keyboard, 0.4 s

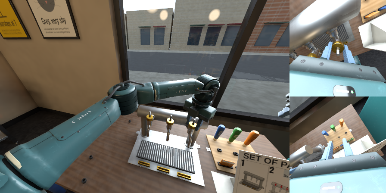R 513 229 255, 31 85 42, 82 -1 -58, 31. L 229 349 328, 1 100 1, 57 0 -82, 35. Base. Head 15 30. Camera 609, 0 51 86, 100 0 0

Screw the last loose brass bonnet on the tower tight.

L> e46 j1 x10
